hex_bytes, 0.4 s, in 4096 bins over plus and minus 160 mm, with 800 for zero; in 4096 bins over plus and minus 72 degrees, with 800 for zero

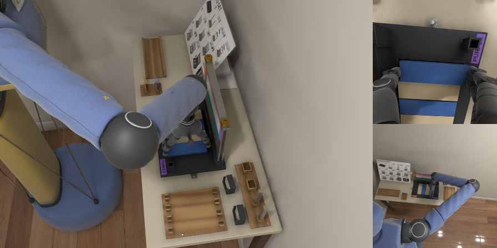R 2 1166 725, -1 100 -1, -99 -1 -16, 152, tips 0 -91 177, 15 86 179, -15 86 178. Base. Camera 2066, 0 81 58, 100 0 0

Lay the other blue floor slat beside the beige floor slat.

80A80F8098008008000008006BB7AE8008F17D08009237C7800800800
